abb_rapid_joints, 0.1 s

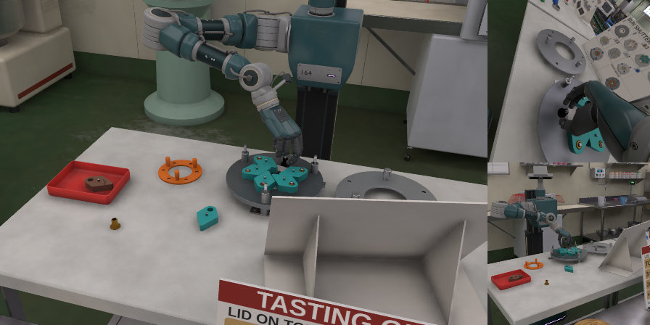R joints 104 49 -110 128 76 -43 25, 418 -14 63, -1 0 -100, 49 87 -1, 27, tips 15 26 125, 24 68 126, 6 68 126, -10 40 66, -21 39 60. Torso joints 630. Base. Camera 1509 176 718, -82 -23 -52, -28 96 2
MoveAbsJ [103.7,49.0,-109.6,128.5,76.2,-43.1,25.3], vmax, fine, tool0;
g_MoveTo 27.3;
Set_thumb [15.4,25.8,124.6];
Set_index [23.9,68.1,125.6];
Set_middle [6.2,68.2,125.5];
Set_ring [-9.8,40.1,66.1];
Set_little [-21.2,38.9,59.7];
Set_torso [629.8];
Set_base [0.0,0.0,0.0];

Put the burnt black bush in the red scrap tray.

MoveAbsJ [102.9,49.0,-109.8,128.4,75.0,-42.7,25.6], vmax, fine, tool0;
g_MoveTo 27.2;
Set_thumb [16.0,25.6,124.0];
Set_index [23.4,67.9,125.9];
Set_middle [6.2,68.1,125.6];
Set_ring [-9.9,40.3,66.8];
Set_little [-21.0,38.9,60.4];
Set_base [-0.1,0.1,0.0];
